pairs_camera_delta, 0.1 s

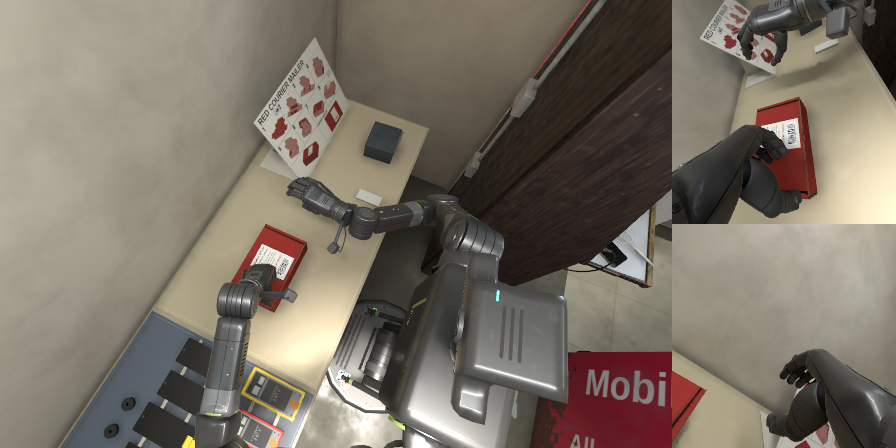R -114 -74 932, -60 -12 79, -60 -59 -54, 51, tips 15 13 124, 21 80 125, 4 80 125, -13 81 122, -28 83 109. L -181 182 854, 3 57 82, 2 82 -57, 52, tips 15 -13 124, 21 -80 125, 4 -81 125, -12 -80 121, -28 -83 109. Base. Camera 1873, 2 -39 -92

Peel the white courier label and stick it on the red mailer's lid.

R: position x=+0 y=+1 z=+0 grip=+1 thumb thumb_x=+0 thumb_y=-1 thumb_z=+0 index index_x=+0 index_y=+0 index_z=+0 middle middle_x=+0 middle_y=+0 middle_z=+0 ring ring_x=+0 ring_y=+0 ring_z=+0 little little_x=+0 little_y=+0 little_z=+0 | L: position x=-29 y=+37 z=-42 rotation rx=+0.1 ry=-1.3 rz=-3.2 grip=+1 thumb thumb_x=+0 thumb_y=-1 thumb_z=+1 index index_x=+0 index_y=+0 index_z=+0 middle middle_x=+0 middle_y=+0 middle_z=+0 ring ring_x=+0 ring_y=+0 ring_z=+0 little little_x=+0 little_y=+0 little_z=+0 | base forward=+0 left=+0 turn_left=+0.0
